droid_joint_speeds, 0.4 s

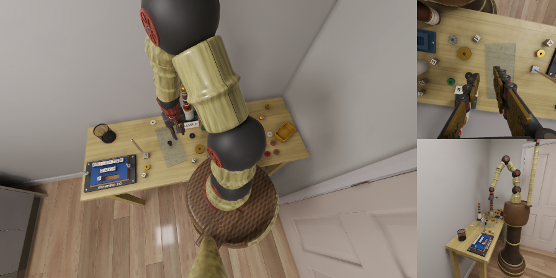R joints 16 7 26 126 3 21 11, 390 -94 268, 0 2 -100, 48 88 1, 29. Torso joints 548. Camera 15 142 1070, 26 -34 -90, -79 -62 0

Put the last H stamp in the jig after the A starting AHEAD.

[0.63, 0.17, 0.01, 0.02, 0.02, -0.17, -1.38, 0.78, 0.000]
